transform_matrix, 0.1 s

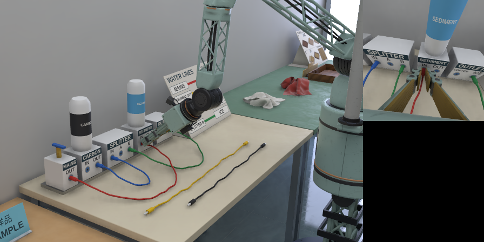R 678 494 71, 77 1 -64, 2 -100 0, 12. Camera -372 1886 748, 51 -80 -32, -84 -55 2
matrix: 0.637 0.017 0.771 0.678 0.010 -1.000 0.014 0.494 0.771 -0.001 -0.637 0.071; gripper: 0.012

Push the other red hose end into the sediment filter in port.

matrix: 0.638 0.017 0.770 0.677 0.011 -1.000 0.014 0.494 0.770 0.000 -0.638 0.071; gripper: 0.029
